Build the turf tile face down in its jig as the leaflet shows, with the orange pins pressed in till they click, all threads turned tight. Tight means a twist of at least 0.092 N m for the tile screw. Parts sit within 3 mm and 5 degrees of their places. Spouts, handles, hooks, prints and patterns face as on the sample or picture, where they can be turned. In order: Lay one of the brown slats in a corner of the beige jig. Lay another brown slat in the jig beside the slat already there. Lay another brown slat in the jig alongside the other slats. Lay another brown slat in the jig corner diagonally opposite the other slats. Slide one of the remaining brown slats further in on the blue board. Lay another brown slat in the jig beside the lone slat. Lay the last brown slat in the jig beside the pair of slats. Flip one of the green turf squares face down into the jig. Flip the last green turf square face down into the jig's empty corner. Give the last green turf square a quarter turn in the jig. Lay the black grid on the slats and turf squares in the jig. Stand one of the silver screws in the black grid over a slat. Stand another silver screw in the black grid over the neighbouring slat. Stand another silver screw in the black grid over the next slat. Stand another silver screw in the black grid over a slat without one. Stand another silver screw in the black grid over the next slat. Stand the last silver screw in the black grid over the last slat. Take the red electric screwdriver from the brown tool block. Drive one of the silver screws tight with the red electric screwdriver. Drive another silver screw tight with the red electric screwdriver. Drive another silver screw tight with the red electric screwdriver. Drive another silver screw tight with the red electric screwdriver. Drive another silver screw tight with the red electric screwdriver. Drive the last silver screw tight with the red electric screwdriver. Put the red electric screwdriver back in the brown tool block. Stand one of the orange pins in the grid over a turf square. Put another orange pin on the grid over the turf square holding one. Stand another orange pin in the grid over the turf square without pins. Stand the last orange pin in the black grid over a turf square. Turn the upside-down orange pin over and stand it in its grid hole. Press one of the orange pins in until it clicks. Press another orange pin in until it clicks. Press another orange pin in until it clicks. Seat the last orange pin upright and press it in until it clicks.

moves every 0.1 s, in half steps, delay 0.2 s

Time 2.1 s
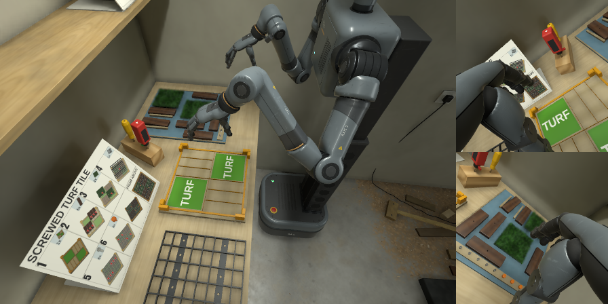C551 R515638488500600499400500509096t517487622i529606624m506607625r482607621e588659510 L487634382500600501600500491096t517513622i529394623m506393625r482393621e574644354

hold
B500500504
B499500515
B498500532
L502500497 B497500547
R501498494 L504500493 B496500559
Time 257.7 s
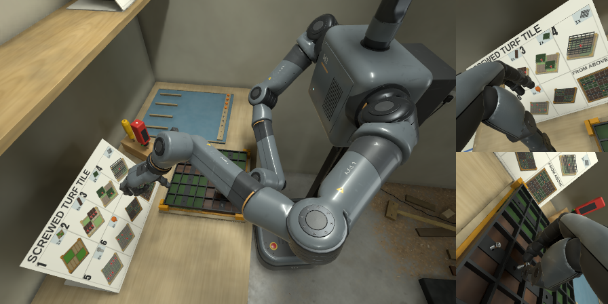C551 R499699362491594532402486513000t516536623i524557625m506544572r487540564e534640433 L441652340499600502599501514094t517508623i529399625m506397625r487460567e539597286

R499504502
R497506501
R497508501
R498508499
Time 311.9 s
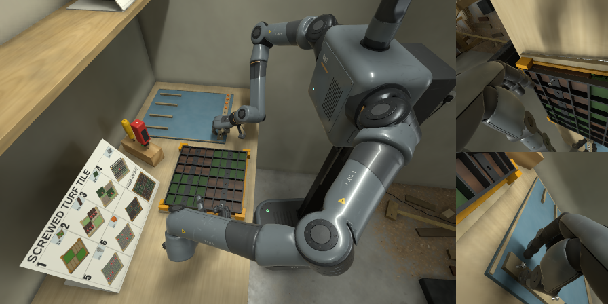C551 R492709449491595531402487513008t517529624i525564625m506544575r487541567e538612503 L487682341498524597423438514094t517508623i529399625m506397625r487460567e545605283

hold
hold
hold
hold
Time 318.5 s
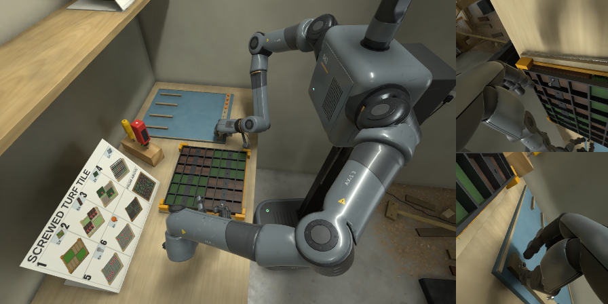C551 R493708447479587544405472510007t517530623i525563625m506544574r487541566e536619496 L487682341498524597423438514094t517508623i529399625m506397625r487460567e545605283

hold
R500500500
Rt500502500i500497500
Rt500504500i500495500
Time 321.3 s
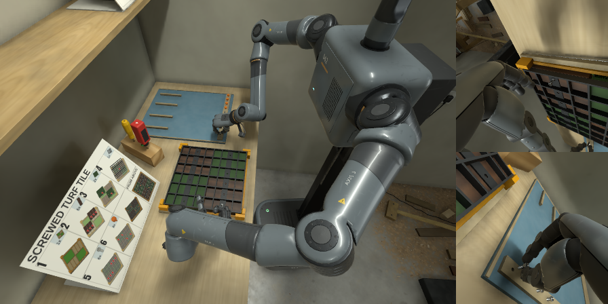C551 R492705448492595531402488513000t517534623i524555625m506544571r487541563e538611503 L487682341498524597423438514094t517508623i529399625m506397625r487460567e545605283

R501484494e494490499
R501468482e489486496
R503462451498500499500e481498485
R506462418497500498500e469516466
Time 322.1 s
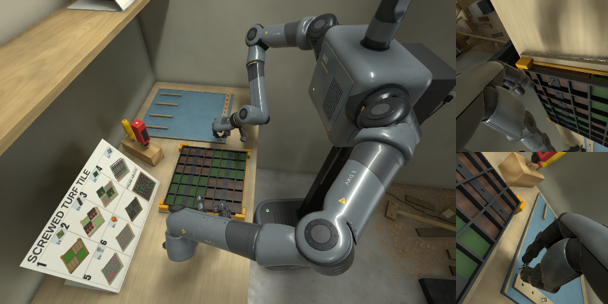C551 R493696430494595529401490514000t517534623i524555625m506544571r487541563e532612497 L487682341498524597423438514094t517508623i529399625m506397625r487460567e545605283

R508500389e471540414
R510500390497500498500e477536408
R508498389495500497500e482532407
R507498388496500495500e488528405
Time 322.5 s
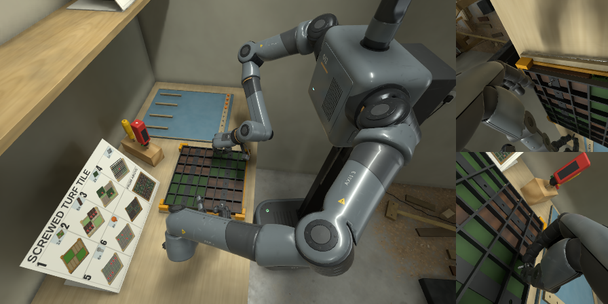C551 R495695405495596527401491514000t517534623i524555625m506544571r487541563e524622479 L487682341498524597423438514094t517508623i529399625m506397625r487460567e545605283

R508500389496500495500e494522402
R509502392e500516403
R509508401496500500500e505514411
R507516416496500500500e512512424
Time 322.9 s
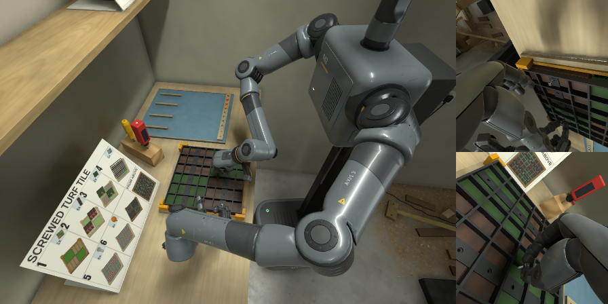C551 R497695381499597524401495514000t517534623i524555625m506544571r487541563e521628458 L487682341498524597423438514094t517508623i529399625m506397625r487460567e545605283

R506522441497498498500
R504524465497498498500
R502516485
hold
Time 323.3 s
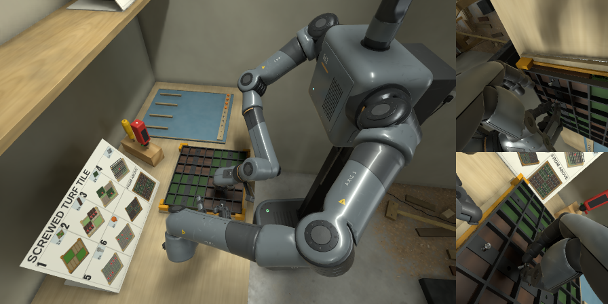C551 R498699365499597523401496514000t517534623i524555625m506544571r487541563e523630440 L487682341498524597423438514094t517508623i529399625m506397625r487460567e545605283

hold
hold
hold
hold
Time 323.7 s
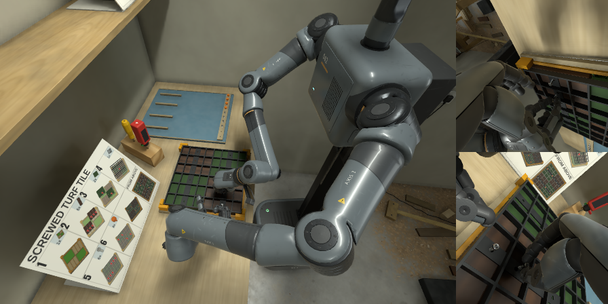C551 R498700364499598522401496514000t517534623i524555625m506544571r487541563e524631438 L487682341498524597423438514094t517508623i529399625m506397625r487460567e545605283

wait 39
R500502500
R500504500
R502504501
R502504501
R499504502
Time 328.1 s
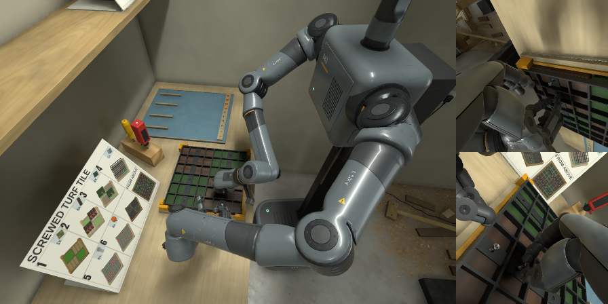C551 R498701364499598522401496514000t517534623i524555625m506544571r487541563e524631438 L487682341498524597423438514094t517508623i529399625m506397625r487460567e545605283

R499504502
R500504500
R500504500
hold
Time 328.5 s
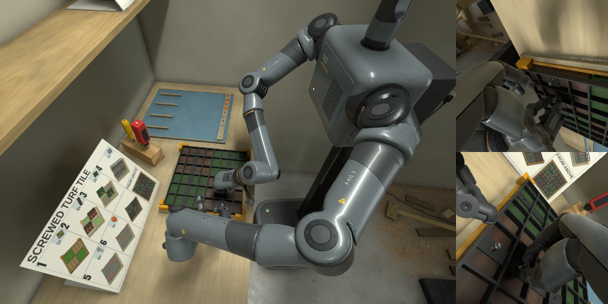C551 R498701364499598522401496514000t517534623i524555625m506544571r487541563e524632438 L487682341498524597423438514094t517508623i529399625m506397625r487460567e545605283

hold
hold
R499502502
hold
R499502502
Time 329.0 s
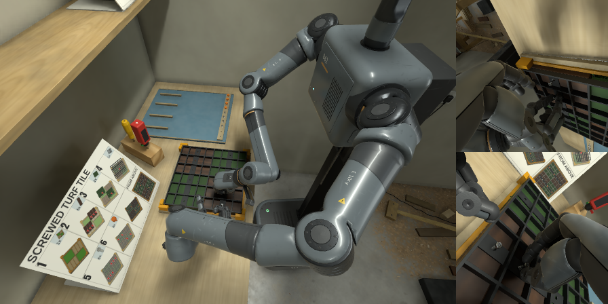C551 R498702364499598522401496514000t517534623i524555625m506544571r487541563e525632438 L487682341498524597423438514094t517508623i529399625m506397625r487460567e545605283

R502502501
R502504501
hold
hold
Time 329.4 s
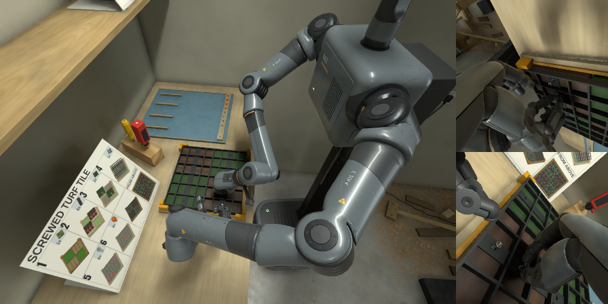C551 R498703364499598522401496514000t517534623i524555625m506544571r487541563e525632438 L487682341498524597423438514094t517508623i529399625m506397625r487460567e545605283

hold
R500484500t500502500i500499500
R499468509t501500500i500500501
R499462541502500501500t500499500i500501500e482486543
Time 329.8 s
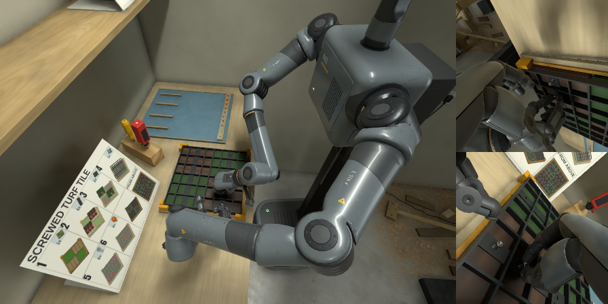C551 R498703364499598522401496514000t517534623i524555625m506544571r487541563e525632438 L487682341498524597423438514094t517508623i529399625m506397625r487460567e545605283

R497468577t500493500i501508500m500500501r500500501e481484572
R496480599503502502500t500495500m500500502r500500502e487486590
R496490606503502502500m500500503r500500503e496486595
R496498606503500502500e503482594
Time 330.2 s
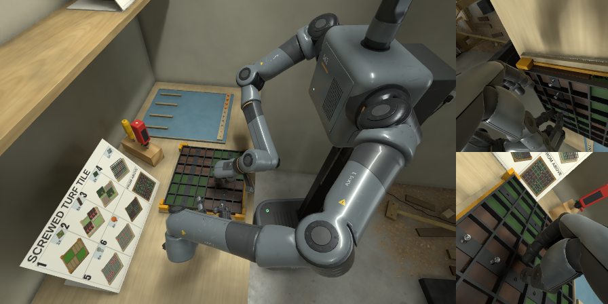C551 R498696372499597522401496514001t517533623i524556625m506544571r487541563e522629448 L487682341498523597423438514094t517508623i529399625m506397625r487460567e545605283

R496500606503500502500i500501500e509476593
R497502605505500503500m500500501e514474591 L501500498
R496500604505500503500e519472587
R496500606503500502500e524466586
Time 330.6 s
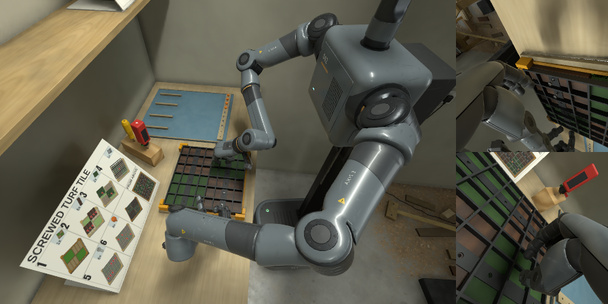C551 R497695398497597524401493514007t517530623i525563625m506544574r487541566e522625469 L487682341498524597423438514094t517508623i529399625m506397625r487460567e545605283

R496502606503500502500e528460583
R496502606503500502500e533458579
R496500606503500502500e539456576
R496500606503500502500e542450571
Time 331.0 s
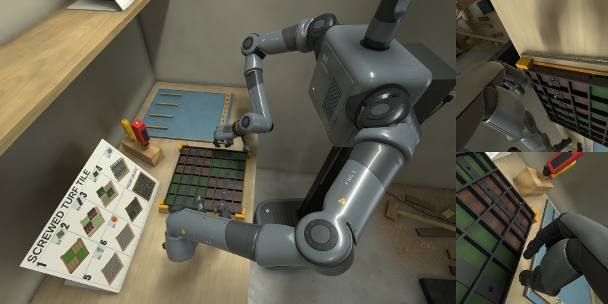C551 R496695421495596527401491514007t517530623i525563625m506544575r487541566e527618488 L487682341498524597423438514094t517508623i529399625m506397625r487460567e545605283

R495500605503502502500
R495502605503502502500
R497508605503500502500
R497518597502500504500e542460538
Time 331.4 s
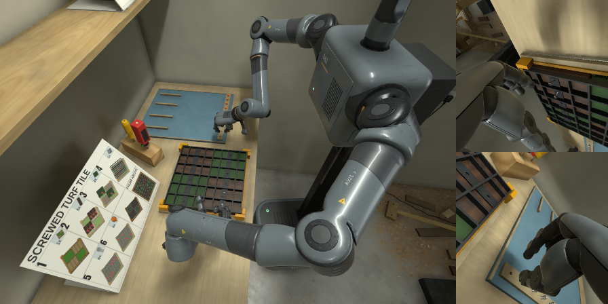C551 R495695445494596529402490514007t517530623i525563625m506544575r487541566e537608503 L487682341498524597423438514094t517508623i529399625m506397625r487460567e545605283

R497530589502500504500
R498536556
R500536523
R498520503
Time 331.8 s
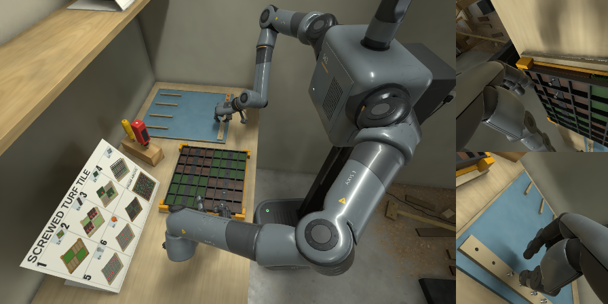C551 R495700465492595531402488514007t517530623i525563625m506544575r487541566e546600512 L487682341498524597423438514094t517508623i529399625m506397625r487460567e545605283

hold
hold
hold
R500508500
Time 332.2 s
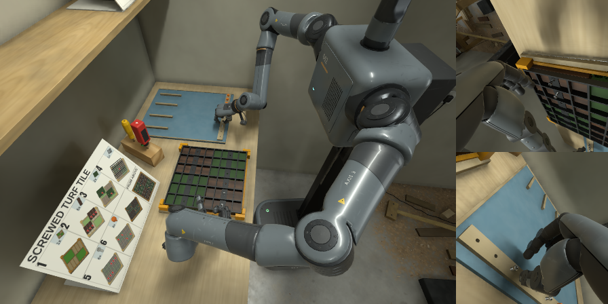C551 R494704466492595531402488514007t517530623i525563625m506544575r487541566e547602512 L487682341498524597423438514094t517508623i529399625m506397625r487460567e545605283

R500516500
R500520500
R500518500
R501516498
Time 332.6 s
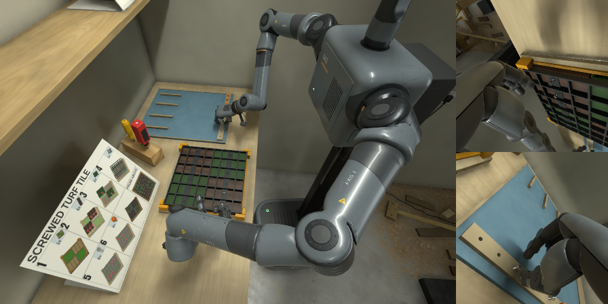C551 R494706466492595531402488514007t517530623i525563625m506544575r487541566e547603512 L487682341498524597423438514094t517508623i529399625m506397625r487460567e545605283

R501512498
R500506500
hold
hold
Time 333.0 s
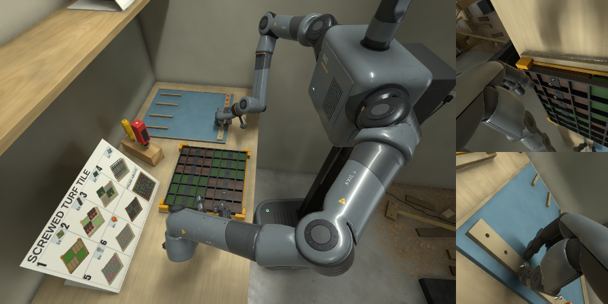C551 R494709466492595531402488514007t517530623i525563625m506544575r487541566e546605511 L487682341498524597423438514094t517508623i529399625m506397625r487460567e545605283

Rt500504500i500495500
hold
Ri500495500
Rt500504500i500494500
Ri500495500
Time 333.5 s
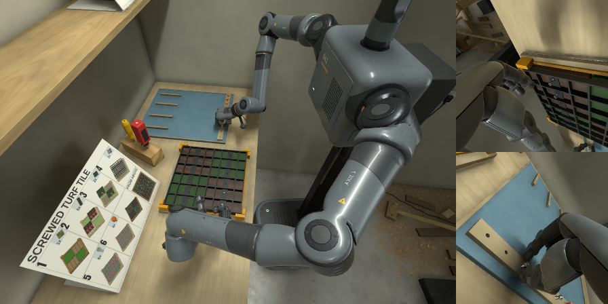C551 R494709466492595531402488514003t517532623i525560625m506544575r487541566e546605511 L487682341498524597423438514094t517508623i529399625m506397625r487460567e545605283

Rt500501500
Ri500497498m500500499
Rt500501499m500500498r500500498
Rt501504499i500496499m500500497
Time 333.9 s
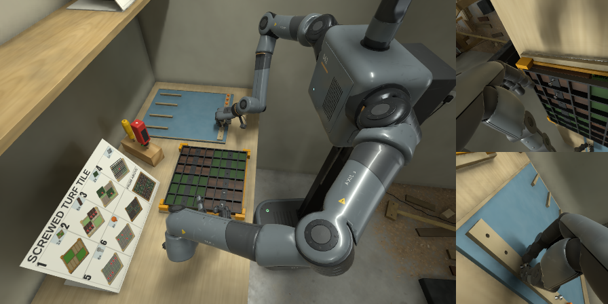C551 R494709466492595531402488514000t517534624i524555626m506544575r487541566e546605511 L487682341498524597423438514094t517508623i529399625m506397625r487460567e545605283

Ri500497500r500500498
hold
hold
hold
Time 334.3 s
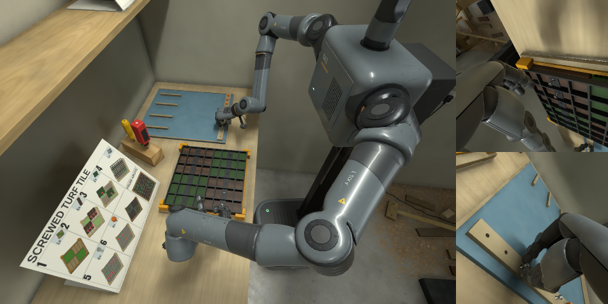C551 R494709466492595531402488514000t517534623i524555625m506544572r487541564e546605511 L487682341498524597423438514094t517508623i529399625m506397625r487460567e545605283

R500492500
R500482500
R499466497
R501452487e499472506
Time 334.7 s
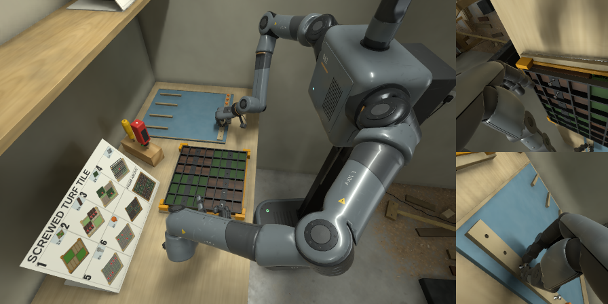C551 R494708466492595530402488514000t517534623i524555625m506544572r487541564e546605511 L487682341498524597423438514094t517508623i529399625m506397625r487460567e545605283

R503448455
R506456422
R508470403
R507484396e448546449
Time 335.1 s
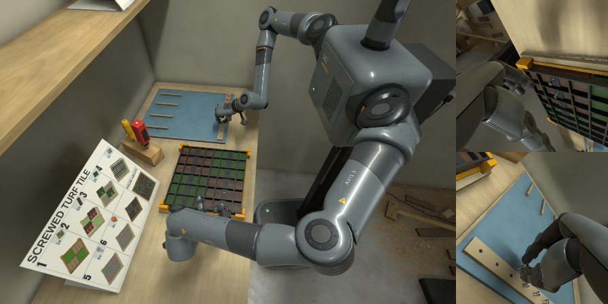C551 R495698459492595530402487514000t517534623i524555625m506544572r487541564e546601511 L488682341498524597423438514094t517508623i529399625m506397625r487460567e545605283

R508494394e445550438
R508498394e449554429
R507500396e454554423
R507500396e461552420
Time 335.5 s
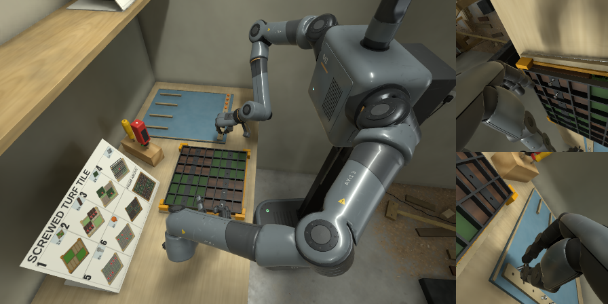C551 R496695437492595531402487514000t517534623i524555625m506544572r487541564e536610501 L487682341498524597423438514094t517508623i529399625m506397625r487460567e545605283

R507500396e467548414
R508500394e471544410
R508500394e478540406
R507498396e483534405
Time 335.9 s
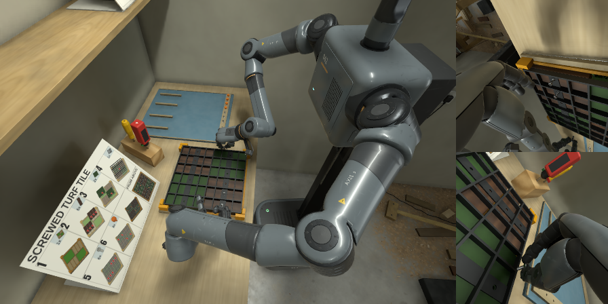C551 R497695417492595531402487514000t517534623i524555625m506544572r487541564e527621484 L487682341498524597423438514094t517508623i529399625m506397625r487460567e545605283

R509500397e489528403
R508502398500500500500e495524405
R508510410e502520413
R508518426
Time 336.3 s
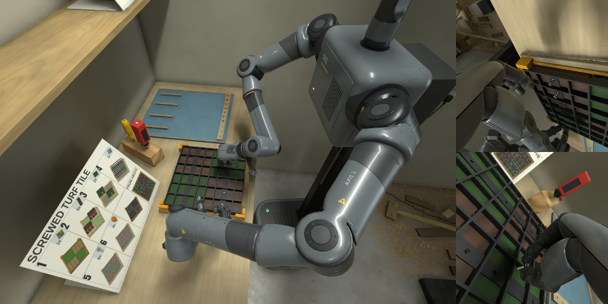C551 R499695391492595531402487514000t517534623i524555625m506544572r487541564e523629464 L487682341498524597423438514094t517508623i529399625m506397625r487460567e545605283

R507522448
R505520468
R502512485
hold
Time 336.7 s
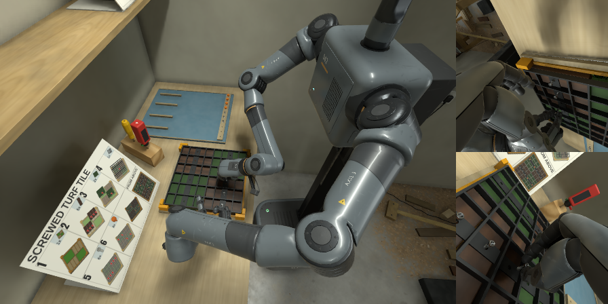C551 R501699377492594532402487514000t517534623i524555625m506544572r487541564e524633447 L487682341498524597423438514094t517508623i529399625m506397625r487460567e545605283

hold
hold
R499502502
R498504503
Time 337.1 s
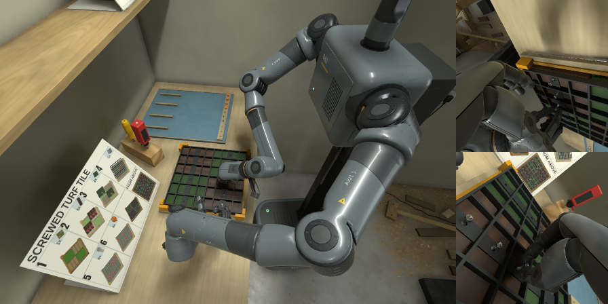C551 R501700375491595531402486514000t517534623i524555625m506544572r487541564e525633445 L487682341498524597423438514094t517508623i529399625m506397625r487460567e545605283

R498506503
R498504503
R499504502
R497504501
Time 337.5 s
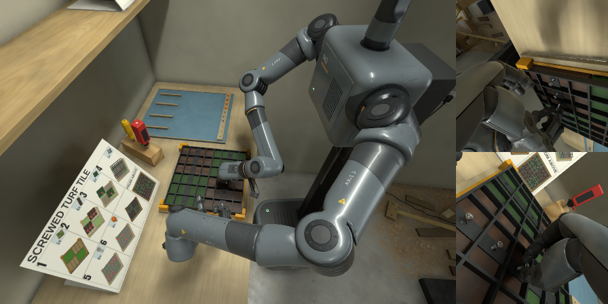C551 R500701376491595531402487513000t517534623i524555625m506544572r487541564e525634445 L487682341498524597423438514094t517508623i529399625m506397625r487460567e545605283

R497504501
R499504502
R499502502
R499500502
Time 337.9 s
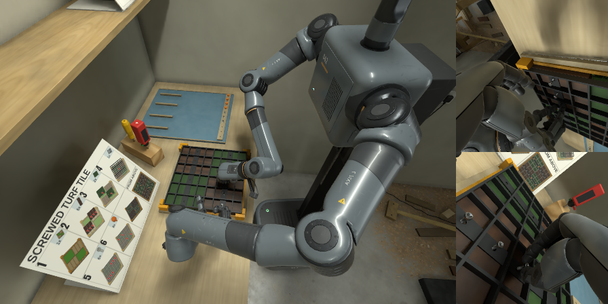C551 R500702376491595531402487513000t517534623i524555625m506544572r487541564e525634445 L487682341498524597423438514094t517508623i529399625m506397625r487460567e545605283

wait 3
R501502498
hold
R500504500
hold
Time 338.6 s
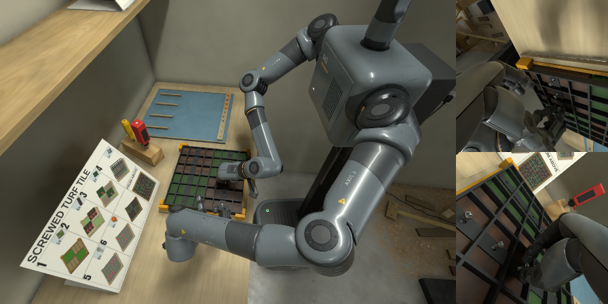C551 R500702376491595531402487513000t517534623i524555625m506544572r487541564e525634445 L487682341498524597423438514094t517508623i529399625m506397625r487460567e545605283

R500502500
hold
hold
R500498500
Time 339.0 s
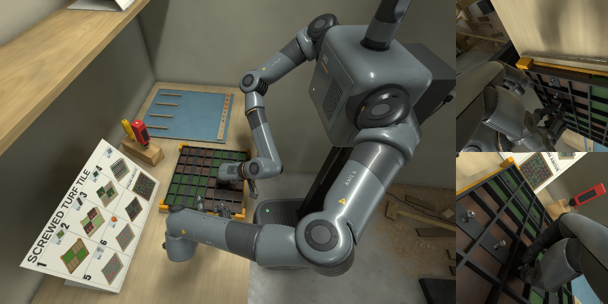C551 R500703376491595531402487513000t517534623i524555625m506544572r487541564e525634445 L487682341498524597423438514094t517508623i529399625m506397625r487460567e545605283

R500496500
hold
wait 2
R501484503t500502500i500498500
R501468510t499500500i500499500
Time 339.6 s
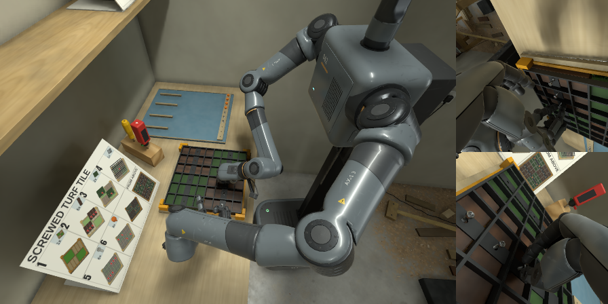C551 R500702376491595531402487513000t517534623i524555625m506544572r487541564e525634445 L487682341498524597423438514094t517508623i529399625m506397625r487460567e545605283

R498466540t500498500i500501500e485482542
R497472572t500492500i501510500m500500501r500500501e486478573
R496482595m500500502r500500502e494478591
R496492604t500497500e502478596
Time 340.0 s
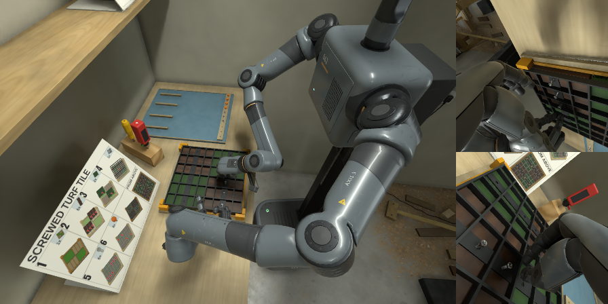C551 R499697379491595531402486513000t517534623i524554625m506544572r487541564e524632450 L487682341498523597423438514094t517508623i529399625m506397625r487460567e545605283

R495498605m500500502r500500502e508474595
R496500604e513468593
R495500601e520466590
R495500601e526462587
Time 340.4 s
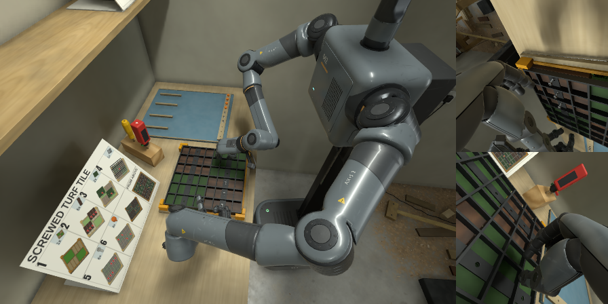C551 R498695404492595531402487514008t517529623i525563625m506544574r487540566e524627470 L487682341498524597423438514094t517508623i529399625m506397625r487460567e545605283

R496500604e530456584
R496500604e535452580
R496502604e540450574
R496500604e547448571
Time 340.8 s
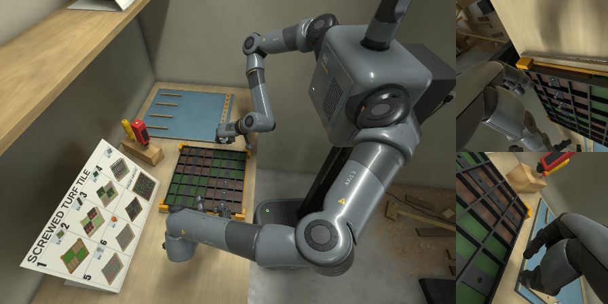C551 R497695426492595531402487514008t517529623i525563625m506544575r487540567e529618490 L487682341498524597423438514094t517508623i529399625m506397625r487460567e545605283

R496500604e548444565
R494500603e550444557
R494502603e551446548
R497508602
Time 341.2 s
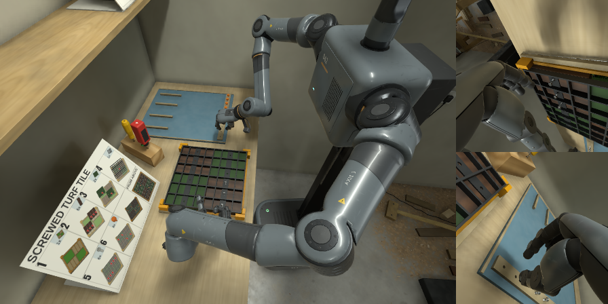C551 R496695449492595531402487514008t517529623i525563625m506544575r487541567e539607505 L487682341498524597423438514094t517508623i529399625m506397625r487460567e545605283

R496520595
R496530583
R498536552
R500534521
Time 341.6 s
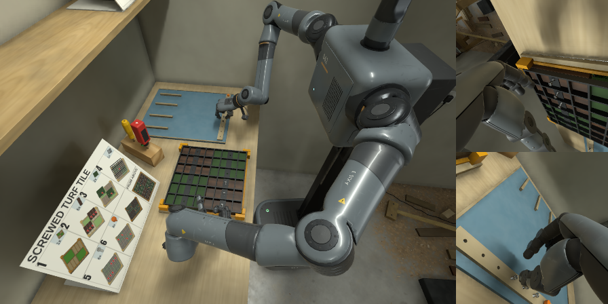C551 R495698470492595531402488514008t517529623i525563625m506544575r487541567e550597514 L487682341498524597423438514094t517508623i529399625m506397625r487460567e545605283

R498520503
hold
hold
hold
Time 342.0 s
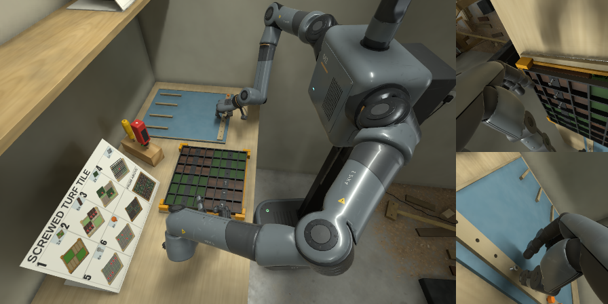C551 R495704475493595531402488514008t517529623i525563625m506544575r487541567e551598515 L487682341498524597423438514094t517508623i529399625m506397625r487460567e545605283

R502508501
R500516500
R500520500e490508494
R500520500
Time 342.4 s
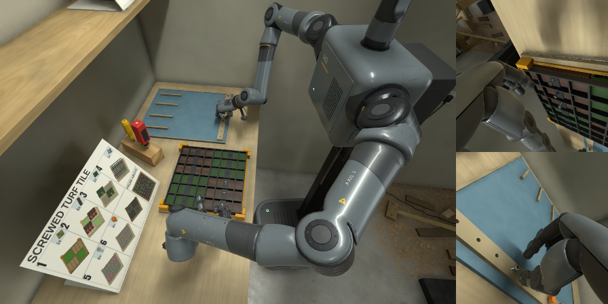C551 R496705475492595531402488514008t517529623i525563625m506544575r487541567e551598515 L487682341498524597423438514094t517508623i529399625m506397625r487460567e545605283

R499516497
R501512498
hold
hold
